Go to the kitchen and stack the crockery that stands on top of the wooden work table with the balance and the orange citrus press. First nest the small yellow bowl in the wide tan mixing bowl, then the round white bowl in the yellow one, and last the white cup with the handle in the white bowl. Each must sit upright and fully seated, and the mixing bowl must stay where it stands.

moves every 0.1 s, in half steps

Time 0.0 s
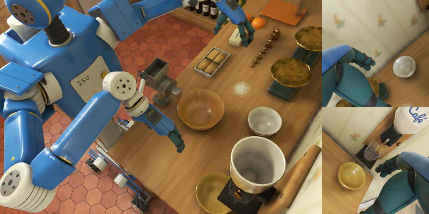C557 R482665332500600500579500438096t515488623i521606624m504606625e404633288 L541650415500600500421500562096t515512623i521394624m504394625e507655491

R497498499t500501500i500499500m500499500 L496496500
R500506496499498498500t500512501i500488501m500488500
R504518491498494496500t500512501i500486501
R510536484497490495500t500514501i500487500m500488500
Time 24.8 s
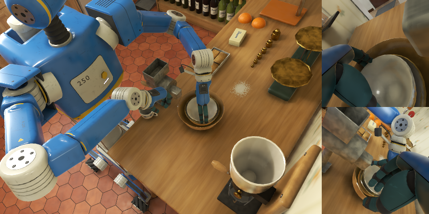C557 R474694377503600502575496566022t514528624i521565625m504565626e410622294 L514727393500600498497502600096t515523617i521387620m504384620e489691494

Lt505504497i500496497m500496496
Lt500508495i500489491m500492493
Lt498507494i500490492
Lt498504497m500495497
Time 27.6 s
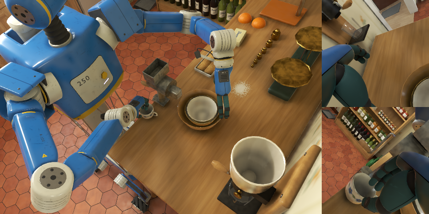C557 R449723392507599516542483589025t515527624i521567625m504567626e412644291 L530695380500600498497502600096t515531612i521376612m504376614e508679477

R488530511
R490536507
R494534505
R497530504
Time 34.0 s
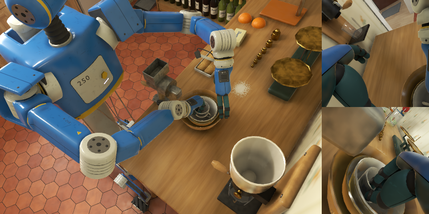C557 R509730391512599510577484561000t515538624i521552625m503552625e436651313 L530695380500600498497502600096t515531612i521376612m504376614e508679477

Rt499500500i499508501
Rt500501500i498508501m500508500
Rt500501500i498508500m500509500
Rt500501500i500506500m500505501
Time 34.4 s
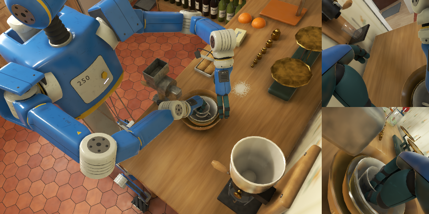C557 R509730391512599510577484561010t515538624i519562626m503563625e436650313 L530695380500600498497502600096t515531612i521376612m504376614e508679477

Ri502502500m499501501
Ri502499500
Rm500498500
hold
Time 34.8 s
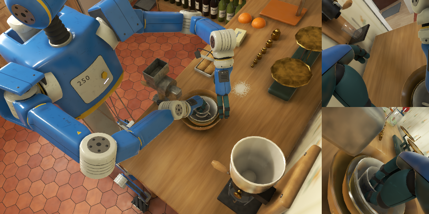C557 R509730391512599510577484561010t515538624i521563626m503562626e436650313 L530695380500600498497502600096t515531612i521376612m504376614e508679477

hold
R497482499
R497466499
R497444499
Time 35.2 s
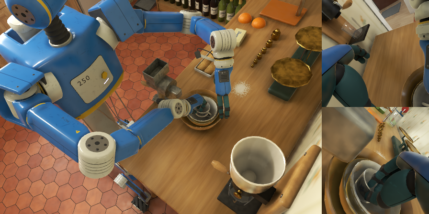C557 R509726391512599510577484561009t515538624i521563626m503562626e436648313 L530695380500600498497502600096t515531612i521376612m504376614e508679477

R496430502e499446498
R496414500e497432499
R496408500i500501500m500501500e493422499
R497410499m501502500e493426504
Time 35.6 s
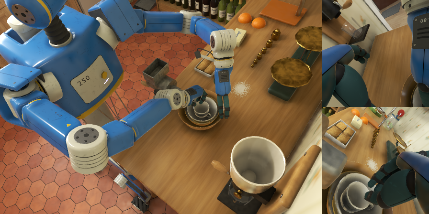C557 R509710391512599510577484561009t515539624i521563626m503562626e435636312 L530695380500600498497502600096t515531612i521376612m504376614e508679477

R496416502i500502500e491434505
R497424499e491444505
R496434500e491454505
R497446499e492466502
